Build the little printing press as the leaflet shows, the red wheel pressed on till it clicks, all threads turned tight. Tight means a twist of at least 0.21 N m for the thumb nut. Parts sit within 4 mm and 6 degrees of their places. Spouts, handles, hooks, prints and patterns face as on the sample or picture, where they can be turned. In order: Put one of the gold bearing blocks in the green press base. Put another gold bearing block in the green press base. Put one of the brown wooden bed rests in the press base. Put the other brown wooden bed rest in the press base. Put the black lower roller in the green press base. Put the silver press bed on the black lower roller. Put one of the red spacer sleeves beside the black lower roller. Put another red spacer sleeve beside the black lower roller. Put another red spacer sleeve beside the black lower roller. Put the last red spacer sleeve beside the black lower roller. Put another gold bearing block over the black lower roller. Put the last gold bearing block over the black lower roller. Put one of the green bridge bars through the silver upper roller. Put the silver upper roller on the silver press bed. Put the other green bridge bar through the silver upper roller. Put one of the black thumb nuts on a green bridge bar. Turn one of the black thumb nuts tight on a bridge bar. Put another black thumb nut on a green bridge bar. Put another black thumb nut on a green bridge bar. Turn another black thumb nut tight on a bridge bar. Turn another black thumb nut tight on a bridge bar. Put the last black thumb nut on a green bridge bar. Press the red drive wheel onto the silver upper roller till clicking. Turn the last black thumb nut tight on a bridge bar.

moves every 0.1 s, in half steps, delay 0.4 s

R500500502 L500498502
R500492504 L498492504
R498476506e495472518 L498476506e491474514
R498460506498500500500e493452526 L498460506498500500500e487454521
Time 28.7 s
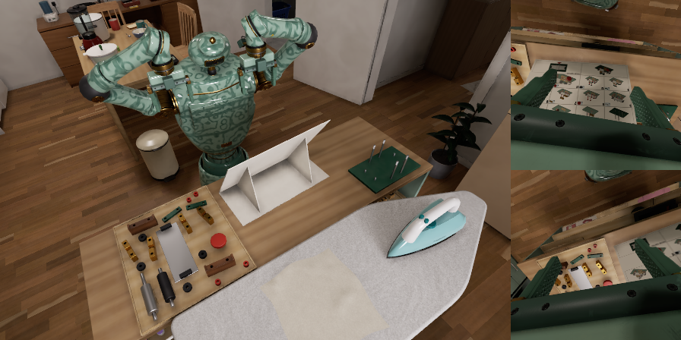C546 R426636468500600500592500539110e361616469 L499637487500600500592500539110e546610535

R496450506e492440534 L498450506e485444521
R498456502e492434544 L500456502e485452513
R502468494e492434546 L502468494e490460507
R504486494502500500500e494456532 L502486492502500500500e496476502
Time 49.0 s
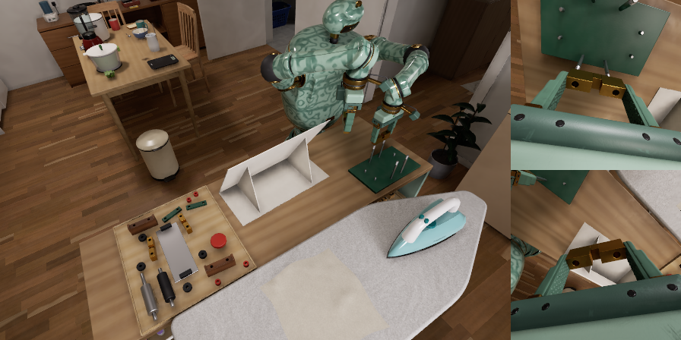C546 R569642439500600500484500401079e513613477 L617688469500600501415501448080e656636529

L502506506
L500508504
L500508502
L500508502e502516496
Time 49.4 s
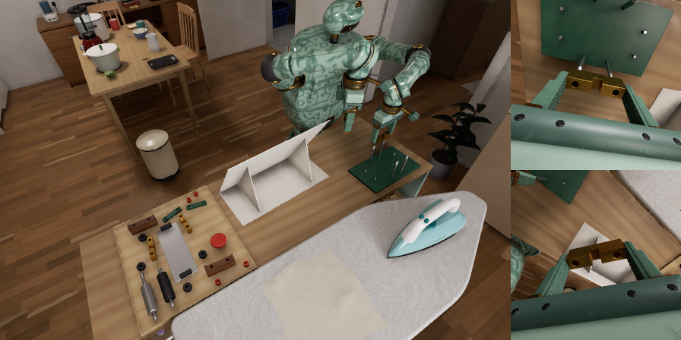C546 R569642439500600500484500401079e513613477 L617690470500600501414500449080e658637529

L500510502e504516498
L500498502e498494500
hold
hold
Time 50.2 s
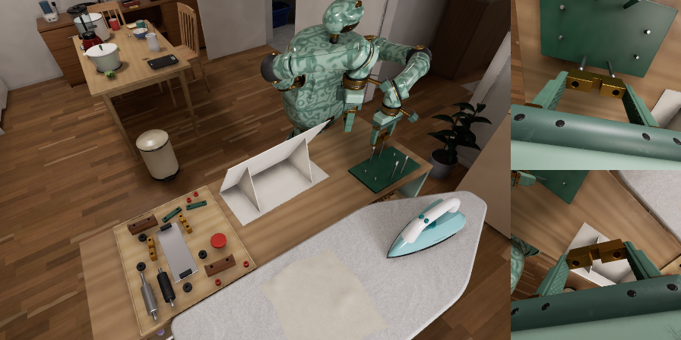C546 R569642439500600500484500401079e513613477 L617692470500600501414500449080e659638529

L500494498
L498494498500502500500
L498498500
L498502500
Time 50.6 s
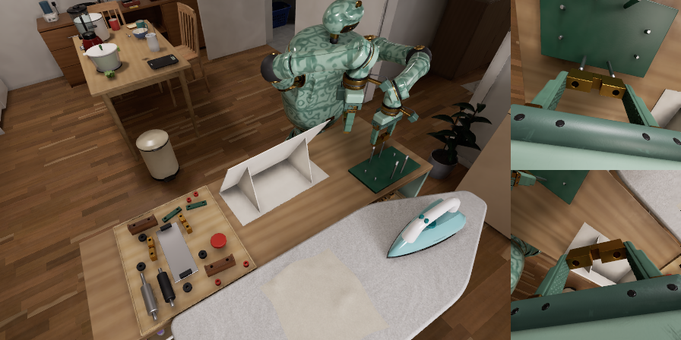C546 R570642439500600500484500401079e513613477 L617692470500600501414500449080e659638529

L500506502
L500508502
L500508502
L500508502
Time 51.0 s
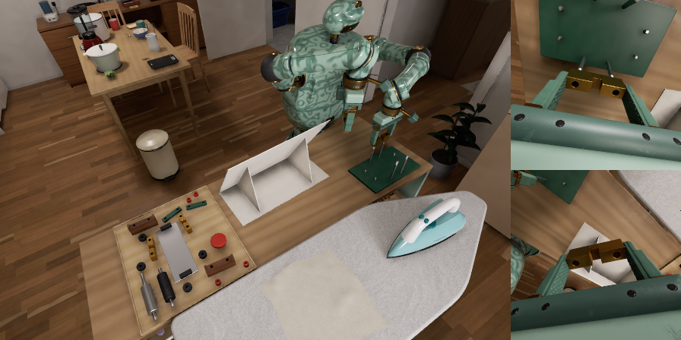C546 R569642439500600500484500401079e513613477 L617692470500600501414501449080e659638529

L500508502
L500506502
L500506502
L500506502
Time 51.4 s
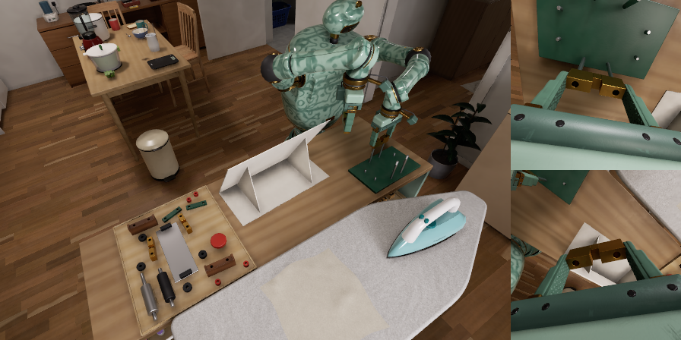C546 R570642439500600500484500401079e513613477 L617694470500600501414501449080e659639529

L500506502
L500504502
L500502502
hold
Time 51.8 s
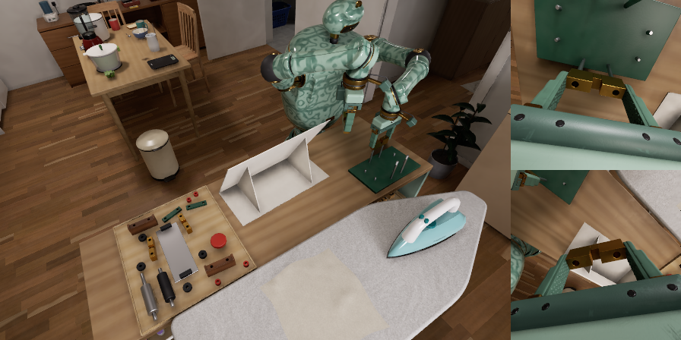C546 R569642439500600500484500401079e513613477 L617696470500600501414501449080e659640529

hold
L498500502
L498512502
L500528502
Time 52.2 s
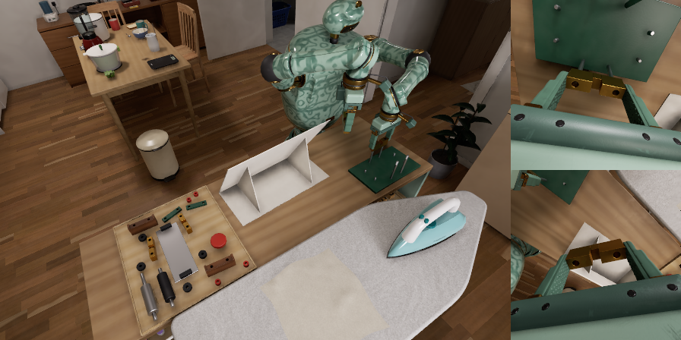C546 R570642439500600500484500401079e513613477 L617697470500600501414500449080e659641529

L500548502
L500562502
L500560502
L500548502
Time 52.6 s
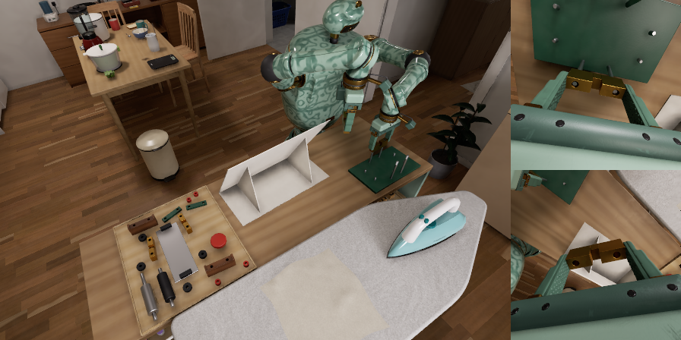C546 R570642439500600500484500401079e513613477 L617700470500600501414501449080e659642528

L500530502
L500516502
hold
hold
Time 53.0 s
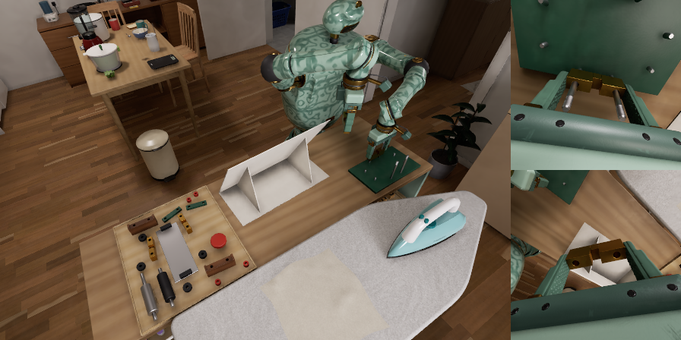C546 R570642439500600500484500401079e513613477 L617712470500600501414500449080e660649528

hold
Re500494504
Re501482512
Re503472520
Re505468524
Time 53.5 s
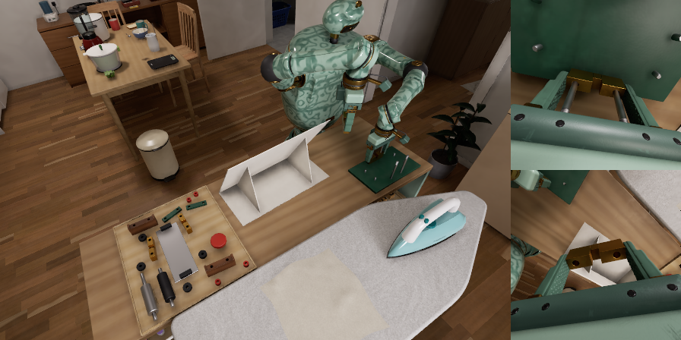C546 R569642439500600500484500401079e513613477 L617716470500600501414501449080e660652528

Re507466526
Re509468525
hold
hold
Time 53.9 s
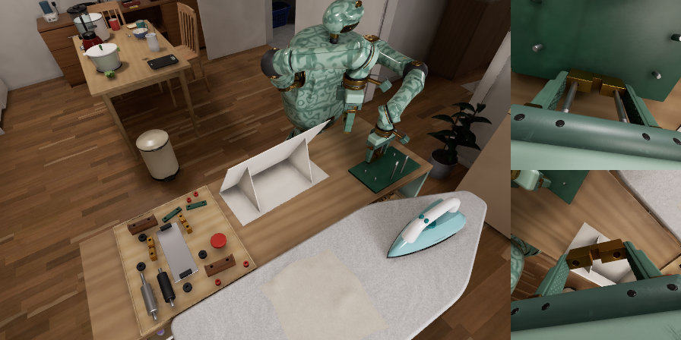C546 R570642439500600500484500401079e513610479 L617716470500600501414501449080e660652527

hold
L498500500500500500511
hold
hold
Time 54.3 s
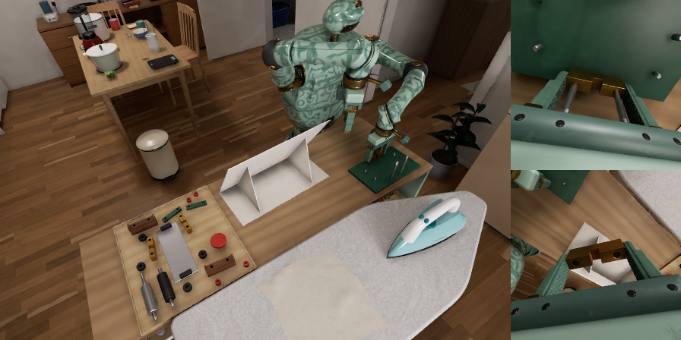C546 R570642439500600500484500401079e514604484 L617716470500600501414500449080e660652528

hold
L500496502
L500482502
L500462502
L500432502
R502498502 L500408502500498500500
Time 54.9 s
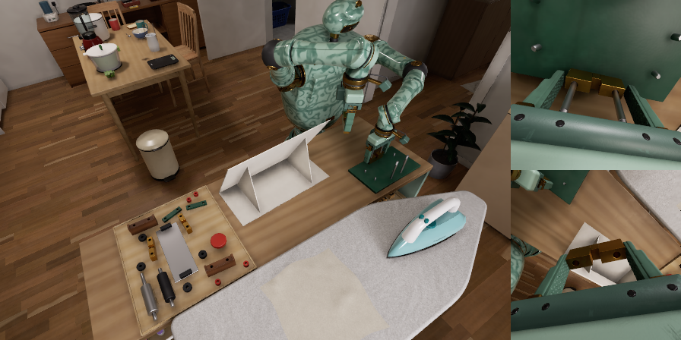C546 R570642439500600500484500401079e514604484 L617716470500600501414501449091e660652527

R514504505500504500500 L500394502500496500500
R530512508500510500500e515514485 L502394502500492500500
R555524511500520500500e527526473 L512394509500482500500
R575534512500526500500e544528472 L525404517500472500460
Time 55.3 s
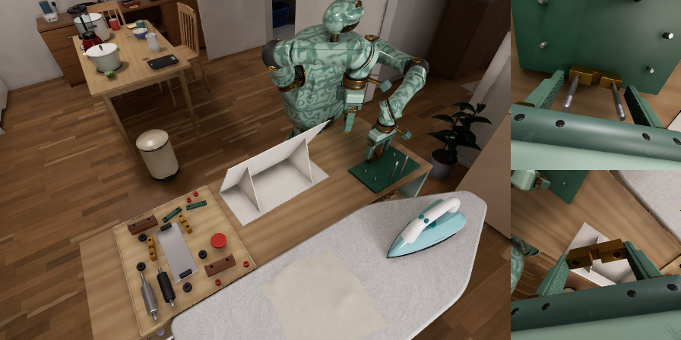C546 R570642439500600500484500401079e514604484 L617708470500600501414500449091e660648528

R589540515498530500500 L549416529500470500460
R593542515498530500500 L568432540500474500460
R595542515500530498500 L580440546500476500484
R593542515500532498500 L582448548502478500500
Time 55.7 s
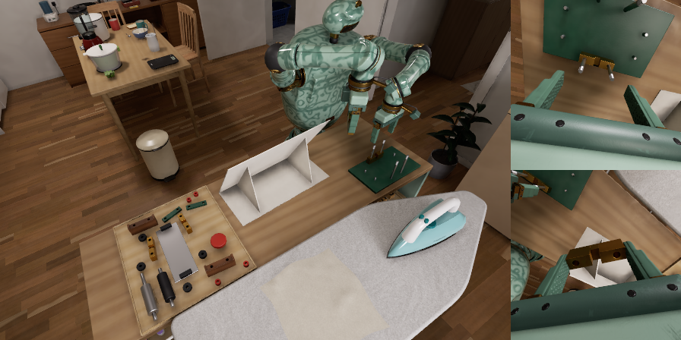C546 R576645440500600500476500403079e518607481 L618686470500600501418500443091e659634530

R591542515498532500500 L582452548502480500500
R591546515498532500500 L585454551500478500500
R591546513498532498500 L587454551500478500500
R590550511498532498500 L586456549502480500500e545484556
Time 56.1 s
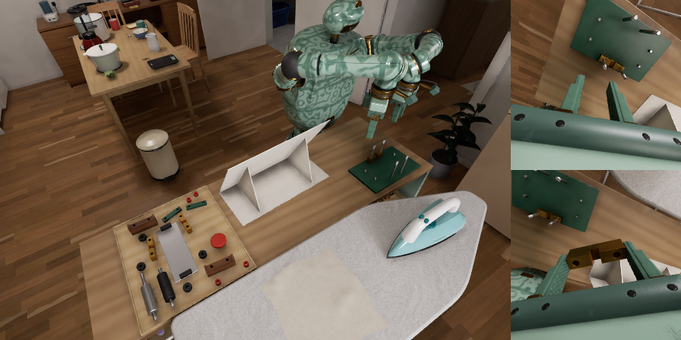C546 R595655442500600500456500410079e532612476 L631670477500600500431500428034e669625539

R582554506498534500500 L584456549502480498500
R570560502498536500500 L586454549500480498500
R548562493498534500500 L588454549500480500500
R527560487498528498500 L584454547502480500500
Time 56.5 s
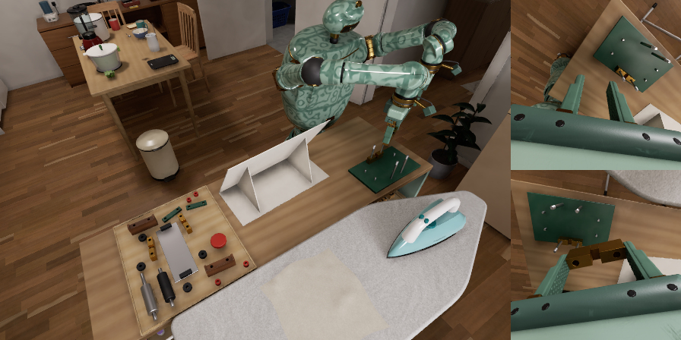C546 R615665445500600500436500423079e549618475 L650660487499600500443499418034e682620551

R511546491498516498500 L576458544502482498500
R502530496500508500500 L566462538500484498500
R500514500500502500500 L549472529500488500500
R500506502 L529484520500492500500
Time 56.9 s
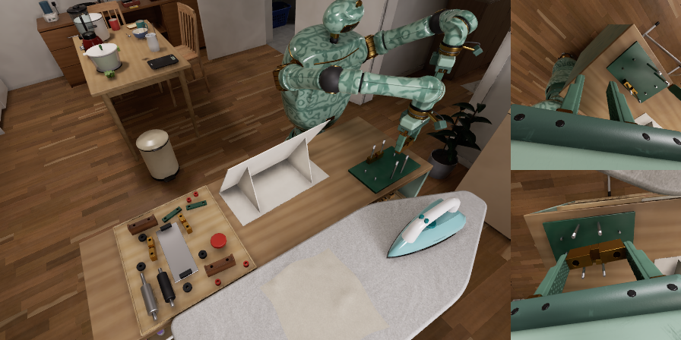C546 R630678445499600500419500442079e564628477 L668651497499600500456499410034e690616564

L512492509
R498498500
hold
hold
